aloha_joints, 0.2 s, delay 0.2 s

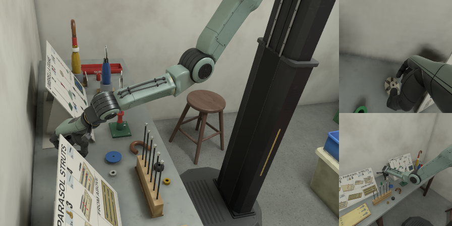R joints -16 25 57 -33 -59 60, 713 99 44, 2 -2 -100, 85 -53 2, 21, tips 22 28 129, 23 84 130, 8 53 90, -13 49 80. Torso joints 735. Base. Camera 660 895 757, -29 -78 -55, -96 27 12
[-0.286, 0.433, 0.996, -0.577, -1.030, 1.050, 0.19, 0.022, 0.028, 0.129, 0.023, 0.084, 0.130, 0.008, 0.053, 0.090, -0.013, 0.049, 0.080, 0.735, 0.000, 0.000, 0.000]

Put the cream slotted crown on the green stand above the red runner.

[-0.253, 0.482, 0.862, -0.576, -0.965, 1.085, 0.19, 0.022, 0.028, 0.129, 0.023, 0.085, 0.130, 0.008, 0.053, 0.090, -0.013, 0.049, 0.080, 0.735, 0.000, 0.000, 0.000]
